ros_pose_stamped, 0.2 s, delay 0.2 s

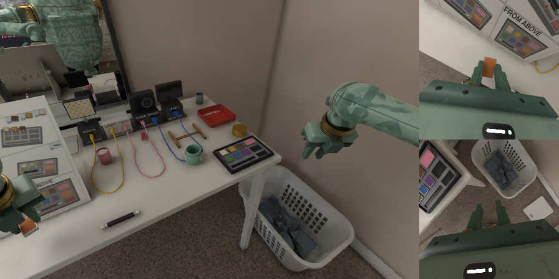R 548 -418 93, 26 -7 -96, -25 -97 0, 29. L 524 308 83, 23 18 -96, 57 -82 -1, 25. Base. Camera 210 -23 489, 76 -19 -62, -25 -97 0
right_pose: {position: {x: 0.5481, y: -0.4177, z: 0.0930}, orientation: {x: 0.983, y: -0.125, z: 0.137, w: 0.017}}
right_gripper: {position: 0.0286}
left_pose: {position: {x: 0.5239, y: 0.3076, z: 0.0833}, orientation: {x: -0.944, y: -0.296, z: -0.139, w: 0.049}}
left_gripper: {position: 0.0246}
base: {forward: 0.0000, left: 0.0000, turn_left: 0.000}

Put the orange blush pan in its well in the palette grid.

right_pose: {position: {x: 0.5490, y: -0.4161, z: 0.0932}, orientation: {x: 0.983, y: -0.125, z: 0.136, w: 0.018}}
left_pose: {position: {x: 0.5246, y: 0.3091, z: 0.0822}, orientation: {x: -0.944, y: -0.296, z: -0.139, w: 0.047}}
left_gripper: {position: 0.0000}
base: {forward: -0.0051, left: -0.0081, turn_left: -0.046}
